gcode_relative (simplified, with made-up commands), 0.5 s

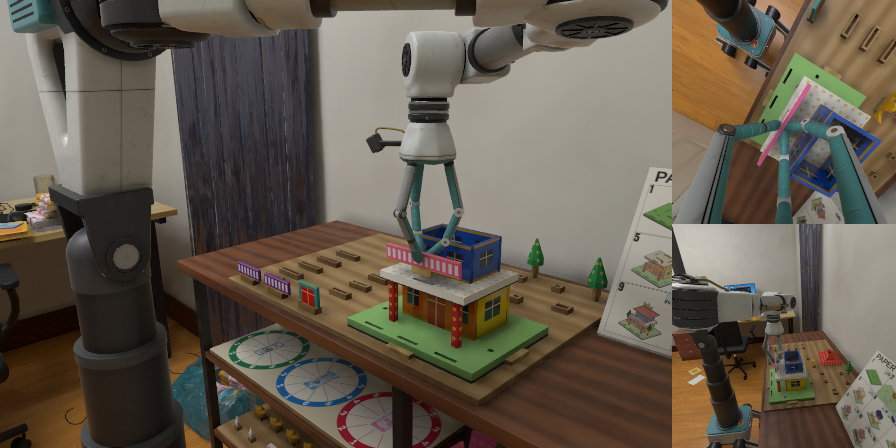R 410 -211 163, -4 0 -100, 100 -1 -4, 2, tips 0 -11 200, 5 3 199, -5 3 199. Base. Camera -213 -734 432, 63 74 -26, 76 -65 -4

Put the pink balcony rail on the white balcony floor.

G91 G1 X1.2 Y0.4 Z-3.4 A0.2 B0.2 C0.0 S0.0
